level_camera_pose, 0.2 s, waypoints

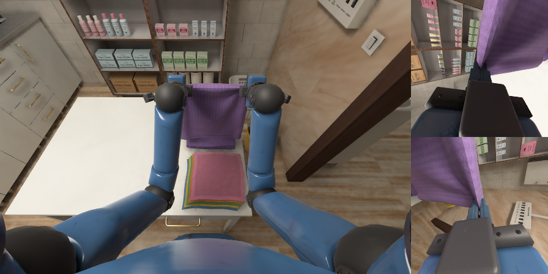R 157 416 514, 1 53 85, 0 -85 53, 8. L -86 416 516, 1 53 85, 0 85 -53, 6. Base. Head 0 55. Camera 1621, 0 82 57, 100 0 0
R539604378501553585500415553008 L478604379501553585500585447006 B500500500 E500500

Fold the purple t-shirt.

R537604378501553585500415553004 L476604379501553585500585447005 B501493500
